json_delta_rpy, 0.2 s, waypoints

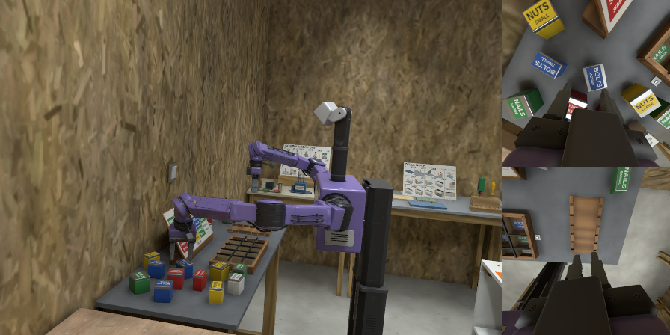R 420 -415 221, 0 0 -100, 12 -99 0, 20. L 626 246 96, 9 -20 -97, -95 -32 -2, 55. Base. Camera 246 1720 682, 9 -98 -16, -99 -10 5

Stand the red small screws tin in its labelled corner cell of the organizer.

{"right": {"position": {"x": 0.0, "y": -0.2, "z": -0.1}}, "left": {"position": {"x": -65.9, "y": 40.9, "z": -9.8}, "rotation": {"roll": 9.2, "pitch": 4.5, "yaw": -19.2}}}
